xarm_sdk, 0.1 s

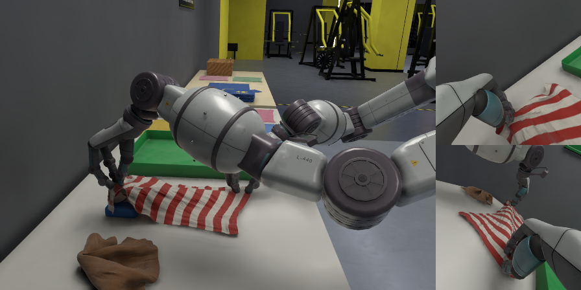R 690 -105 26, 23 7 -97, 93 27 24, 16, tips 21 40 153, 30 76 155, 6 76 155. L 999 45 96, 0 0 -100, -100 7 0, 0, tips 20 -48 154, 29 -58 153, 6 -61 153. Base. Camera 701 849 465, 6 -95 -32, -100 -7 2
right.set_servo_cartesian([690.1, -105.1, 25.7, 165.9, -0.3, 106.1])
right.set_gripper_position(116)
right.move_thumb(21.4, 39.7, 153.2)
right.move_index(29.7, 76.2, 154.7)
right.move_middle(5.7, 76.5, 154.7)
left.set_servo_cartesian([999.5, 44.6, 95.5, -179.9, -0.2, -94.1])
left.set_gripper_position(0)
left.move_thumb(19.8, -48.2, 154.1)
left.move_index(29.4, -58.4, 153.3)
left.move_middle(5.9, -61.4, 153.1)
base.move(0.0, 0.0, 0.0)

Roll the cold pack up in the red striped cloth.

right.set_servo_cartesian([692.2, -105.6, 33.6, 166.4, -0.3, 105.6])
right.set_gripper_position(241)
right.move_thumb(21.4, 26.7, 154.2)
right.move_index(29.7, 84.2, 154.7)
right.move_middle(5.7, 84.5, 154.8)
left.set_servo_cartesian([1003.6, 44.7, 97.5, -179.7, -0.7, -94.1])
left.move_thumb(23.6, -70.6, 146.3)
left.move_index(28.9, -49.9, 149.2)
left.move_middle(5.9, -58.4, 151.7)
base.move(0.1, -0.1, 0.0)
